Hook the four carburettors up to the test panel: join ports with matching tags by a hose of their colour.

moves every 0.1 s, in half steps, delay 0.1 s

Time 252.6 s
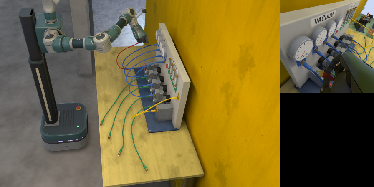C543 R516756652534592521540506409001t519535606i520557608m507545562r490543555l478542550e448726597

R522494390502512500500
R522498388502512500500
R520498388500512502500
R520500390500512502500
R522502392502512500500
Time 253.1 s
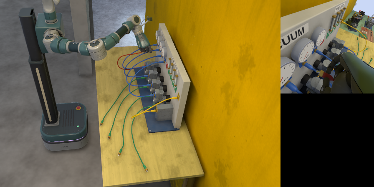C543 R523755621534592519530508405001t519535606i520557608m507545562r490543555l478542551e442727579

R520514396502512500500
R520528402500512500500
R521538420500512500500
R525544440500510500500
R529536465500506500500
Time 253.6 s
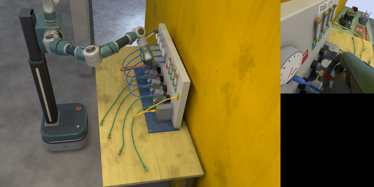C543 R529762595536592516519510402001t519535606i520557608m507545562r490543555l478542551e437730569

R532524483500504500500
R526510496i501490494m500500501
R518504502i501491494
R508498502
hold
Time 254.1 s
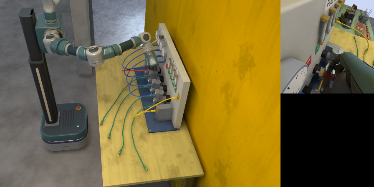C543 R537767592536592516517510402001t519535606i519557608m507545563r490543555l478542551e440733572

hold
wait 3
R498498504
R500498504
hold
hold
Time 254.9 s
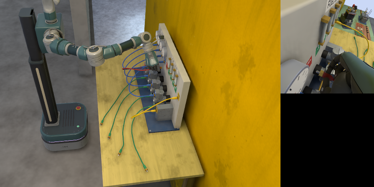C543 R537767592536592516517510402001t519535606i519557607m507546563r490543555l478542551e440733573

hold
R504498502500498500500
R512498502
R518498504500498500500
R520498504
R518498504
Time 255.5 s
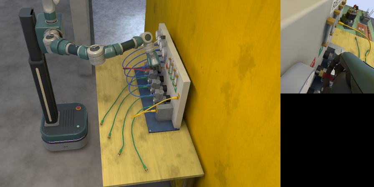C543 R540767592535592516518510402001t519535606i519557607m507546563r490543555l478542551e441733576

R514496504
R512494504
R510492506t502509496i501490494r500500501
R510494508500502498500t502511495i501488493
R508494508t503513493i503486491
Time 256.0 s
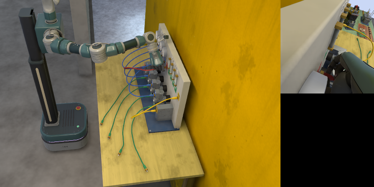C543 R544767592535592516518510402001t518535605i519557607m507546563r490543555l478542551e444732581

Rt503515492i501484488
Rt504517491i499482485
Rt505519490i504481486
Ri504482487
hold
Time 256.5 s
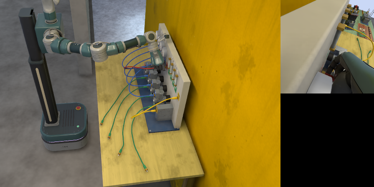C543 R545766593536592516517510402001t518536605i519557607m507546563r490543556l478542551e444732583

R504496506
R508496508500502500500
R510498508
hold
R498496504
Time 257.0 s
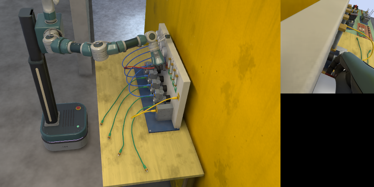C543 R546766593536592516516511402000t518536605i519557607m507546563r490543556l478542551e445732585

R490496500498496500500
R490496498498494500500
Rt503518491
R492496500t502514494i503485491m500500499r499500499l500500499
Rt501509497i502489494m500500498r499501498l500501499
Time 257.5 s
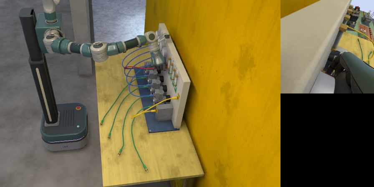C543 R546766593536592516519510402000t519536605i519557607m507546563r490543556l478542551e444732582

Rt501508497i502490494m500500499r500500499
Rt501504498i501495497l501500500
Rt500500499i500500499m500500501r500500501l500499501
Rt500500499i500501499r500500501l500499501
Rt499499500i500501500m500500501
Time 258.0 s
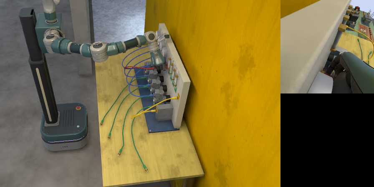C543 R545766593536592516519510402002t520534606i518558608m507546562r490543555l478542550e444732582

Rt499498500i500501500
Rt500497501i500502500
Rt500498500
Ri500503500m500499502r500499501l501500501
Rt499500500m500499505r500500503l500500503
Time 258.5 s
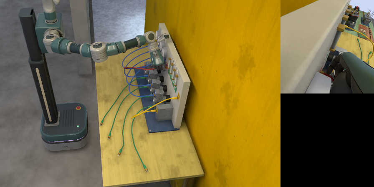C543 R545766592536592516518510402007t519531606i518560607m507546563r490543556l478542551e444732582

Rm500500506r500499504l501498505
Rt498500500m500500506l500499503
Rt499500500m499500505r500497504l501498504
Rm499499505r500498504
Rm500499503r500499505l501499503
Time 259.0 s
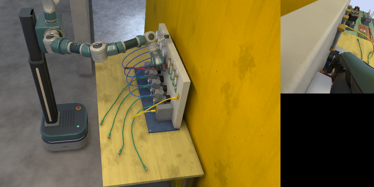C543 R545766593536592516518510402007t518531606i518563608m506544571r490541561l478540556e444732582

Rr500500502
Rm500500501r500500502l500500501
hold
R496494502
R494490502
R484480498
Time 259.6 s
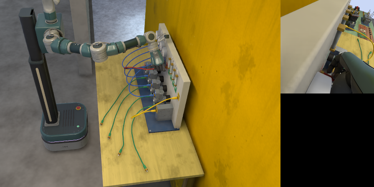C543 R545766593536592516518510402007t518531606i518563608m506544574r490540566l478539559e444732582

R470472493
R452468493500504500500
R436466495500510500500
R418472503500518502500
R404480510500530502500
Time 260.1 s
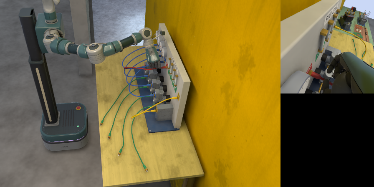C543 R536759591536592515515510402007t518531606i518563608m506544574r490540566l478539559e440729573

R396492518498540504500
R392502522498548506500e488482488
R392512526498550506500e484448496
R390518526500552506500e478422504
R390522526500554508500e478420512
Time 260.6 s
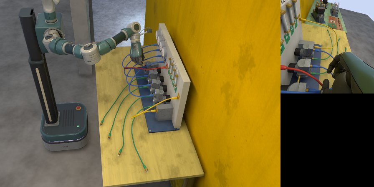C543 R509758595537593500479508403007t518531606i518563608m506544574r490540566l479539559e434723567

R390526522500556508500e482432516
R396536522500554508500e488452516
R400546522500554508500e492464516
R406556520502556508500e500486510
R412564520502556506500e506510500
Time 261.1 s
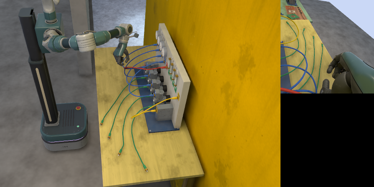C543 R481767600529594483435506425007t518531606i518563608m506544574r490540566l478539559e429707570

R414572518502554506500e508528490
R416576518504554506500e506534484
R416576518504556506500e502546474
R416574518504556506500
R416574518504554506500
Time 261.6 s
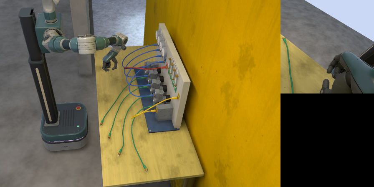C543 R457786604514596474406504466007t518531606i518563608m506544574r490540566l478539559e430714567

R416574518504554504500
R422570517504552504500e481564452
R430560515504546502500e475576448
R448546509504534502500e477554462
R466530507504522500500e482528478
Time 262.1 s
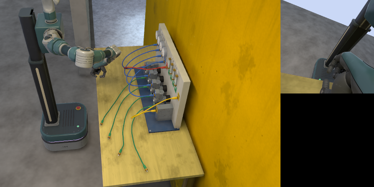C543 R436806608498597475401501512007t518531606i518563608m506544574r490540566l479539559e426729556

R482514506502512500500
R492504504
hold
hold
hold
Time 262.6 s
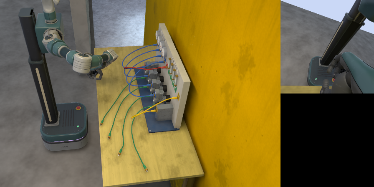C543 R431810609495597477403500523007t518531606i518563608m506544574r490540566l479539559e424732553

hold
hold
R500500500
hold
R498500500
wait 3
B501495501
B502488501
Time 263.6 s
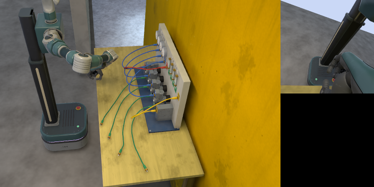C543 R432810609495597477403500523007t518531606i518563608m506544574r490540566l479539559e424732553

B502481500
B503474499
B504468499
B505462500
B505458500
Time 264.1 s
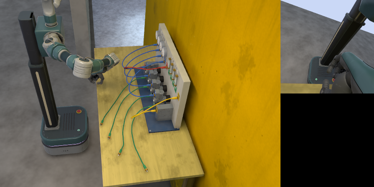C543 R435810596495597477403500523007t518531606i518563608m506544574r490540566l479539559e427732542

B505454500
B506452500
B506450500
B506449499
B506448499
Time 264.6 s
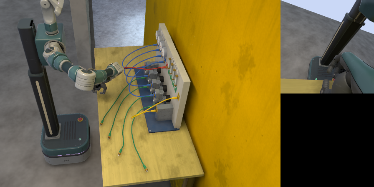C543 R442810571495597477403500523007t518531606i518563608m506544574r490540566l479539559e434732518

B507449500
B506451500
B506455500
B505459500
B505464500
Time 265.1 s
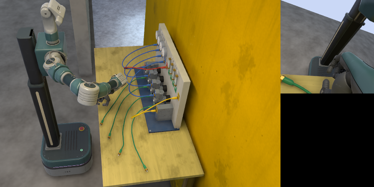C543 R450810545495597477403500523007t518531606i518563608m506544574r490540566l479539559e442732492

B504469499
B503475499
B502481500
B501489500
B500496500
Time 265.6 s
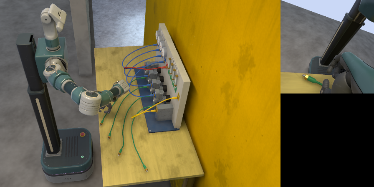C543 R454810531495597477403500523007t518531606i518563608m506544574r490540566l479539559e446732476

hold
hold
hold
hold
R496510488500496500500e492516490
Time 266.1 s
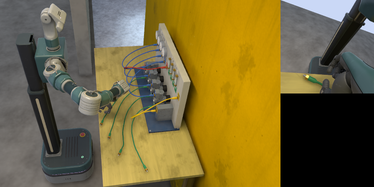C543 R454810531495597477403500523007t518531606i518563608m506544574r490540566l479539559e446732476

R494524478500492500500e490528488
R495540468498492500500e488528486
R495548468498492498500
R496546480
R496538492500498500500
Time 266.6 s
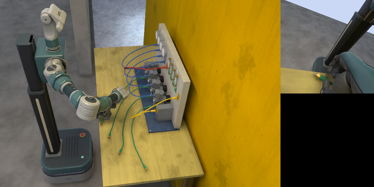C543 R453819524497597476401501517007t518531606i518563608m506544574r490540566l479539559e444738473

R498526500
R498516502
R498508502
R498504500
R498502500e496508496
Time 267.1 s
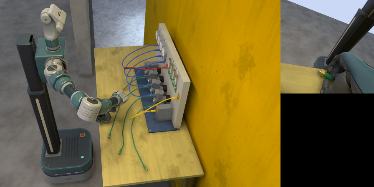C543 R453825523496597476401500516007t518531606i518563608m506544574r490540566l479539559e445740473

Re494508494
hold
Rt500503500i500498500
Rt500505500i500495500
hold
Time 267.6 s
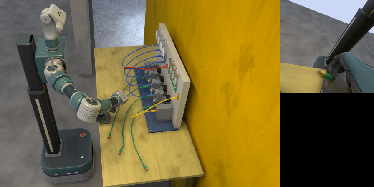C543 R453825523497597476401501516005t518533606i518562608m506544574r490540566l479539559e444741473

Ri500495500
Rt500505497i501493496m500500499r500500499l500500499
Rt501513492i503486491m500500497r500500497l501501498
Rt502520487i504482486m500500497l501501497
Rt503518488i504483488m500500497r500500497
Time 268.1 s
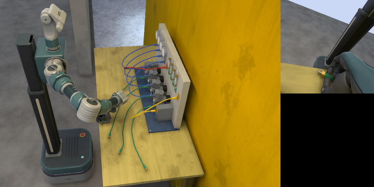C543 R453825523497597476401501517000t518536605i519558607m506544572r490540564l479539558e444741473

Rt503519489i504482489m500500497r500500497l500500498
Rm500500497r500500497l500500498
Rm500500497r500500497l500500498
hold
Rt503519488i504481488m500500497r500501497l500501498
hold
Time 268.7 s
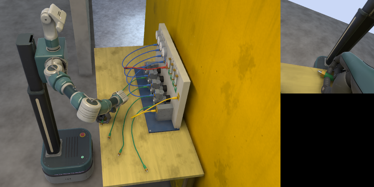C543 R453825523497597476401501516000t518537605i518558607m506544567r490540559l479540554e444741473

R498492502m500500497l500501498
R498484502m500501498r499501499
R498468502
R502456504500498500500
R508446508498492498500m500501499r500501499l500501499
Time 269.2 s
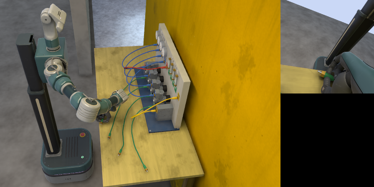C543 R453822523497597476401501517000t518537605i519558607m506544563r490541557l478541552e443740472

R518440514498484498500
R532438525498474500500
R541440533498464500500
R549442537498458498500e545464553
R553444539498456496500e543460557
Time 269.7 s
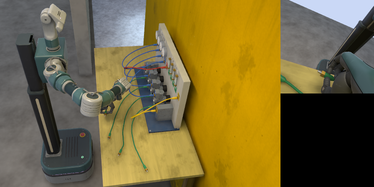C543 R460806528502597475400501497000t518537605i519558607m506545563r490542556l478542551e449734478

R553442539498456496500e537462555
R553442539500454498500e531450559
R553444539500454498500e525434566
R553444539498454496500e517434562
R553442539500456496500e509438558
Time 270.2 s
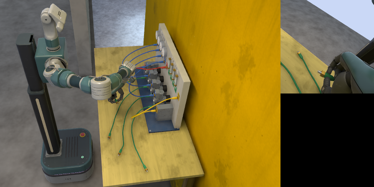C543 R475791538514596478410503456000t518537605i519558607m506545563r490542556l478542551e458720494

R553442539500456496500e503444554
R555448539500454496500e499446552
R559456541500454496500e499454552
R563464543500456496500e503472546
R565474545502456496500e507488540
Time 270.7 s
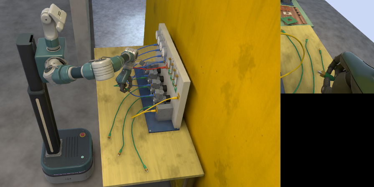C543 R492776549525596486436506423000t518537605i519558607m506545563r490542556l478542551e459705509

R567482545502454496500
R569486545502454496500
R569486547502456496500
R569486547502456496500
R569488547502454498500
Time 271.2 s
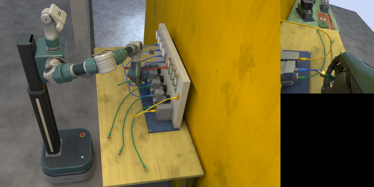C543 R511771561531595499473508404000t518537605i519558607m506545563r490542556l478542551e462704519

R571488545502456498500
R569488543504462496500
R565490537504468496500
R558494527502478498500
R548498519500486498500
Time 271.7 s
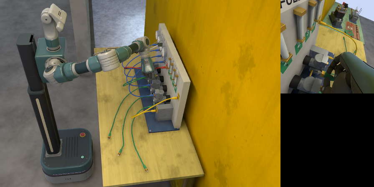C543 R530767573530595512510510401000t518537605i519558607m506545563r490542556l478542551e465707527

R532500511
R518500506
R508498502
R500498502
hold
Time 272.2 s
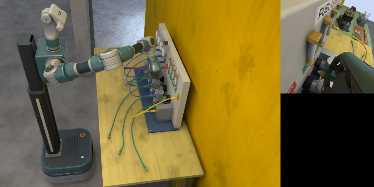C543 R539767576530595514516509402000t518537605i519558607m506545563r490542556l478542551e466709532

hold
hold
hold
R496498502
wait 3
R504498504500500504500
R510496506500502510500
R518494508500502514500
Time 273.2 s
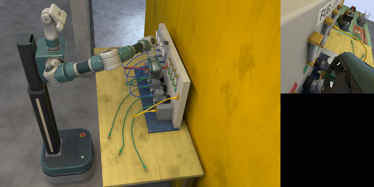C543 R539767576528595514516510402000t518537605i519558607m506545563r490542556l478542551e467709532

R524492508500502516500
R522494506498502512500
R516496504
R512496504500500500500
R512498504
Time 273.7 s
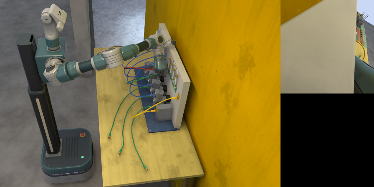C543 R545766578518597513513510401000t518537605i519558607m506545563r490542556l478542551e468714542

R510500504
R510500506500502498500
R510500506
R510498504500502500500
hold
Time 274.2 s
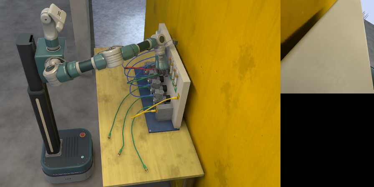C543 R547766578518597513512511401000t516537605i519558607m506545563r490542556l478542551e469716546

R504500504
hold
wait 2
R502498504
R498498502500498500500
R494498500
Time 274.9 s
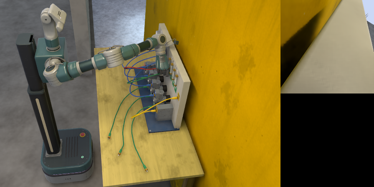C543 R548766579518597513512511401000t516537605i519558607m506545563r490542556l478542551e469717548

R494498500500498500500
hold
hold
Rt505519488r500501500
hold
hold
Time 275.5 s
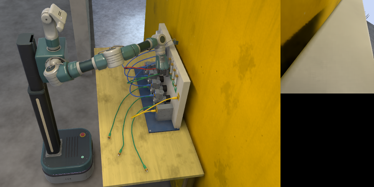C543 R548766578518597513513511401000t518537606i519558607m506545563r490543556l478542551e469716546

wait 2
Rt502510494i502490494
Rt499500500i500499500
Rt500499500i500501500
Rt500499500i499501500
Rt501499499i500501499
Rt501497501i500502500
Ri500502499
Rt500498500
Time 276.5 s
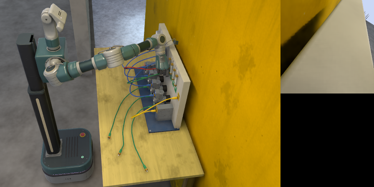C543 R548766578518597513513511401004t518533606i519560608m506545563r490543556l478542551e469716546

Ri499502500m500499504r500498503l500498503
Rm500498507r500497504l500499503
Rt499500500m500498507r500498506l501498506
Rm500500506l501500503
Rm500500505l500500503
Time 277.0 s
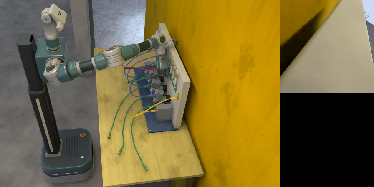C543 R548766578518597513513511401007t518531606i518563608m506543569r490540560l478540554e469716546

Rm500500502r500500502l500500502
Rm500500502r500500502
Rr500500502
Rr500500502l500500501
R496496500
R494490500
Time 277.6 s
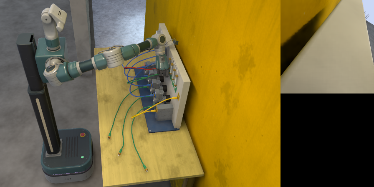C543 R548766578518597513513511401007t517531606i518563608m506543574r490540565l478540559e469716546

R488482498l501499501
R476472496
R460466487498502500500
R444466479498508500500
R433476467500518498500
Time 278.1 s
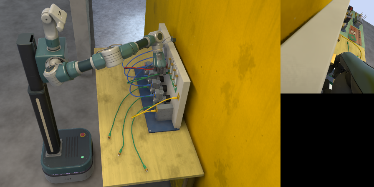C543 R542759576518598512512510401007t517531606i518563608m506543574r490540566l479539560e467711541

R423492451498530498500
R419510439498540500500e485480436
R419526433496546500500e483480444
R419536429496552502500e483488446
R419542427496554502500e487500442
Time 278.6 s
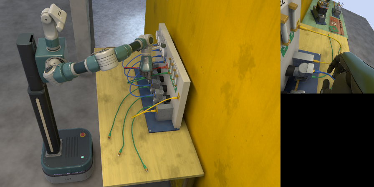C543 R522761560523597504479509403007t517531606i518563608m506543574r490540566l479539560e462703524

R421544427496554502500
R421544427496554502500
R421544427496554502500
R421542427496552502500
R421544427496552502500e473518432
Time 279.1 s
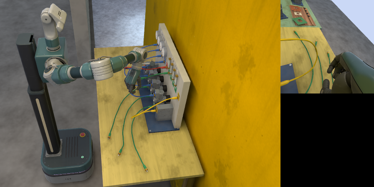C543 R501773540522597490435507424007t517531606i518563608m506543574r490540566l479539560e458705506

R421546427498554502500e471524429
R425550431498554504500e469540423
R429558433498554504500
R433570437496554504500
R437576441496554504500
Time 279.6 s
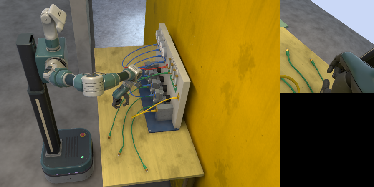C543 R481788520512597480407504464007t517531606i518563608m506543574r490540566l479539560e449713486

R445580449498552504500e465568437
R455578455500546502500e465574443
R465564465498536502500e469558457
R476544480498526500500e478542474
R488524492500514500500e486528484
